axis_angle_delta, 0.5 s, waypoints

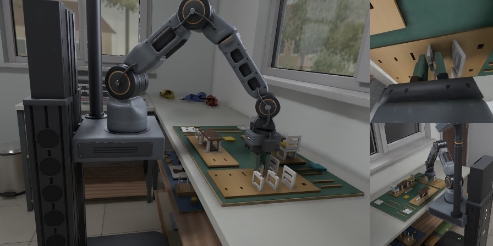R 462 -224 52, 0 0 -100, 100 0 0, 19. Base. Camera 49 -905 372, 23 94 -26, 97 -22 6

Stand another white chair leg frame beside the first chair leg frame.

position: 0.1 -0.1 0.0; rotation: 0.90 -0.19 -0.40 0.2; gripper: 0.0
base: 0.1 0.0 0.0
